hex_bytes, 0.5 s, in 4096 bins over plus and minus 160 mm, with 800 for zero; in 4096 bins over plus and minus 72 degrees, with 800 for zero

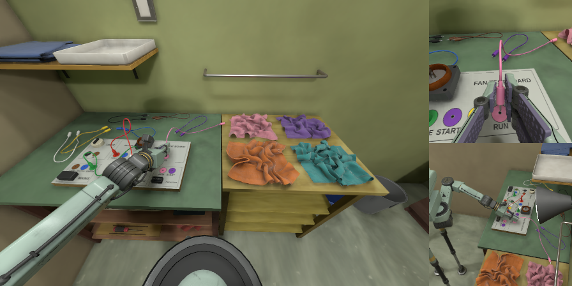R -217 441 438, 12 47 87, 99 0 -13, 13. Base. Camera 513, 0 69 73, 100 0 0

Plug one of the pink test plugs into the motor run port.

7A17F8823800800800E8E800800800
